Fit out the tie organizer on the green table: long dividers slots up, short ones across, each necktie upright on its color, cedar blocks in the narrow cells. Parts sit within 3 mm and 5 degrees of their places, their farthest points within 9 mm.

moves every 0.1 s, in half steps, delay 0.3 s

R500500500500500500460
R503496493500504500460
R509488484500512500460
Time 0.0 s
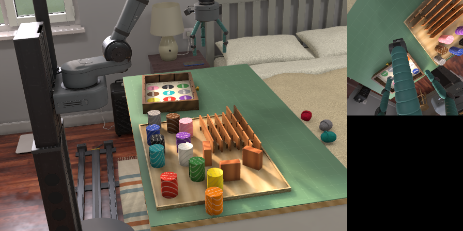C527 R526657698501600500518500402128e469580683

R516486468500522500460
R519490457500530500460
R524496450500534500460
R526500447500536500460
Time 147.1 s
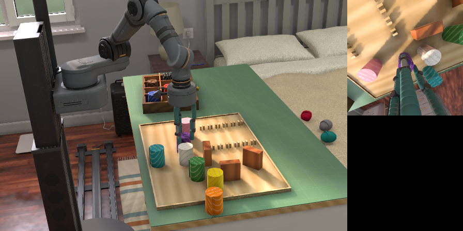C527 R497704603500600500543500410042e467593638

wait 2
R500476500
R501450504
R502432518
R500424537
R501430561500498500500
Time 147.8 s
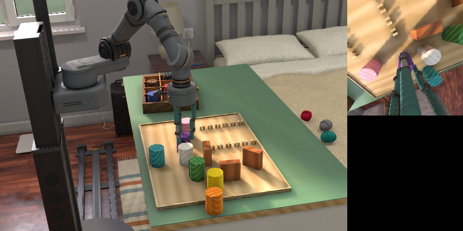C527 R498701603500600500543500410042e466591640

R503442581
R502454594
R502464596502498502500
R503472598
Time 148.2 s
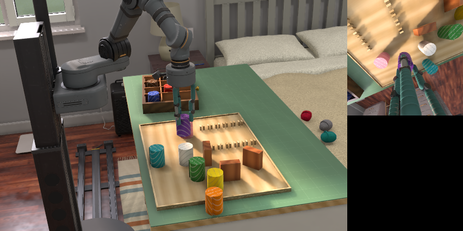C527 R498686613501600499544499410042e460582653

R503476600502498500500
R501480602500498500500
R501484602500498502500
R503488602502498502500
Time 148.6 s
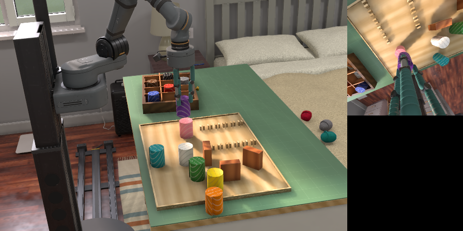C527 R499678634501600500545500411042e454577667

R503490602502498500500
R501492602502498500500
R501494602502496500500
R503498602
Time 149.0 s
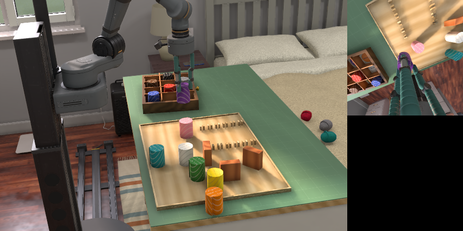C527 R499674657501600500546500411042e448575679

R505500601e491508545
R504502604500498500500
R502504604
R503508602502498500500
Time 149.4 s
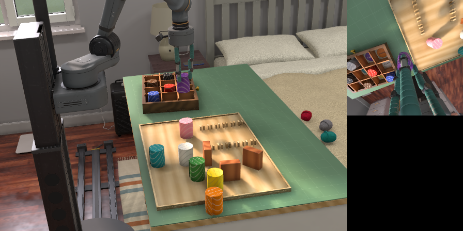C527 R500674680501600500548500412042e446576689

R505512599502496500500
R505516597
R501520592
R502526577502498498500
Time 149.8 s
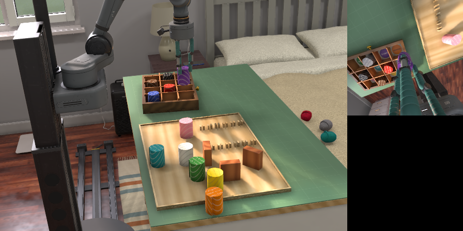C527 R501675703501600500549500413042e447578699

R502530557
R503530532
R501528512
R500516502
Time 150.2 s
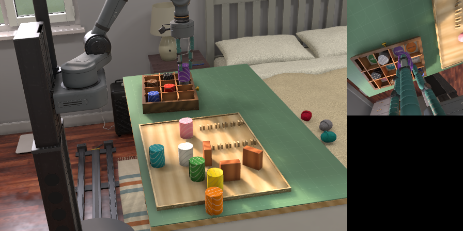C527 R502680721501600500550499414042e449582707

hold
hold
hold
hold
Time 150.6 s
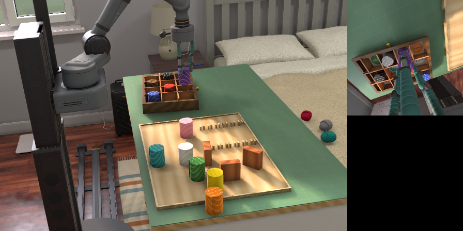C527 R502685724501600501550500414042e451584708

R502520500
R502540500
R502552500
R500558498
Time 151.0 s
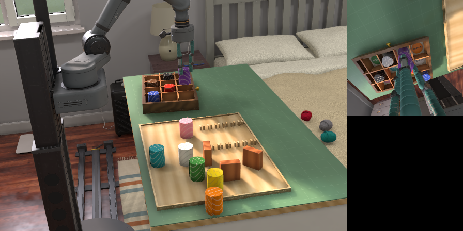C527 R502686724502600501550500414042e451584708

R500554498e516528509
R500544500
R500530502
R500520500500500500518
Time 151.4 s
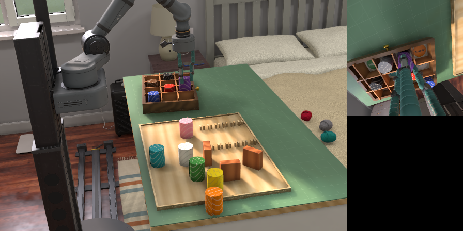C527 R502699724501600501550500414042e456589710

R500510500
hold
R500500500
hold
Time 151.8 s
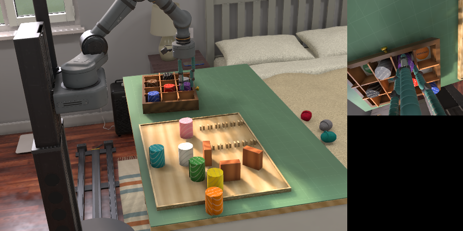C527 R502704724501600501550500414049e457592711

hold
hold
hold
R500478500
R501456496500500500510
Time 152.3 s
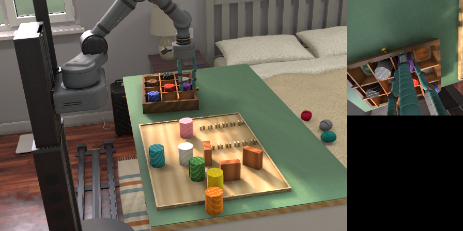C527 R502704724501600501550500414060e457592711

R500456482
R500468461
R500482433
R499490408
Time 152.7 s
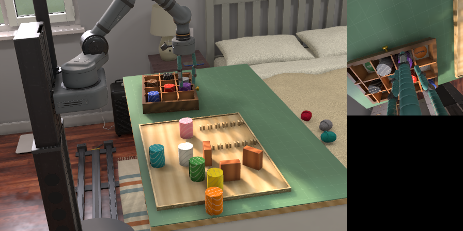C527 R502697723502600501550500414065e455588709

R497494398
R496494396
R498496396
R498498396
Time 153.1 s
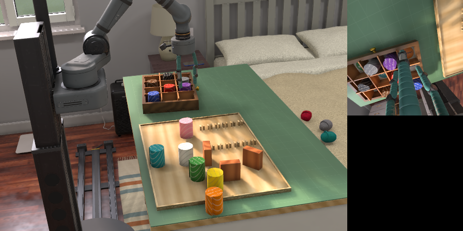C527 R502694704502600501551500414070e454584699

R500498394
R498498394e509500449
R498498396e508506451
R498498396
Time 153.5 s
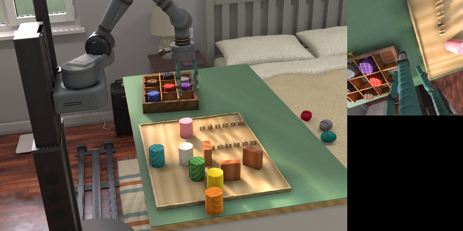C527 R501693681502600501551500414070e455581687

R498500396
R498502396
R500500396
R500500396
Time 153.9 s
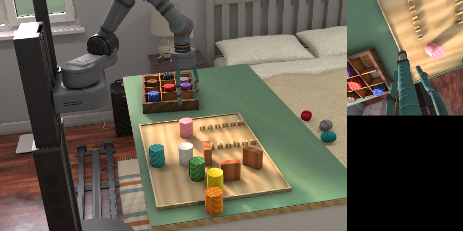C527 R501693658501600501551500414070e457582676

R498502394
R498502394
R498502396
R500502396
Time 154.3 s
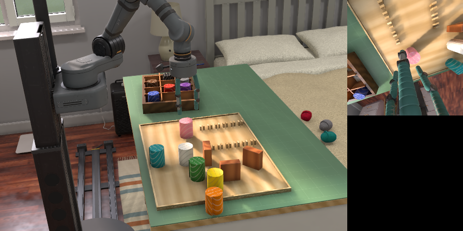C527 R500693634501600501551500414070e461584662

R498504396
R498504394
R500504398500500500500
R499506402
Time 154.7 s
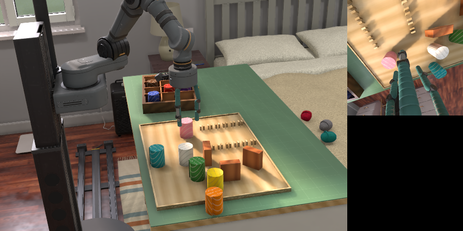C527 R499693611500600500551500414070e464587646

R498508415
R497508431
R501512455
R501514475
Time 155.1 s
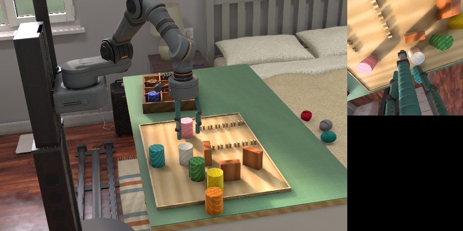C527 R499695590500600501551501414070e467592630

R500510490
hold
hold
hold
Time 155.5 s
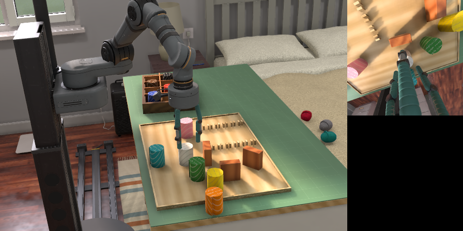C527 R499697583500600501551501414070e469595625

hold
R500516498e502514500
R500532498498500500500
R500536500
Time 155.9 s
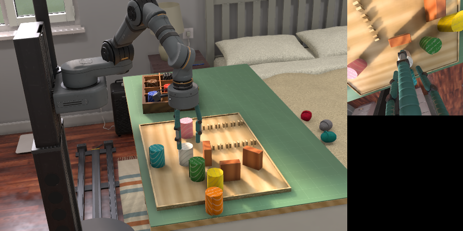C527 R499697583500600500551500414070e468595625

R500528500
R500514498
hold
hold
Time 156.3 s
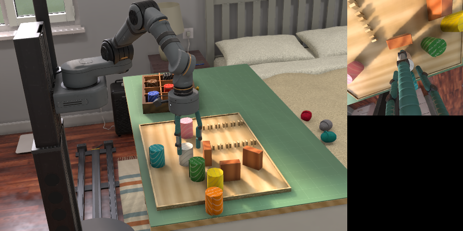C527 R499704583500600500551500414070e470599624

R500500502500500500471
hold
hold
hold
hold
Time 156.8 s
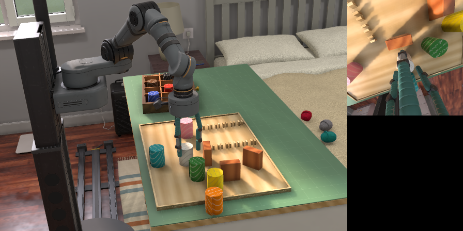C527 R499704583500600500551500414066e470599624

hold
hold
hold
hold
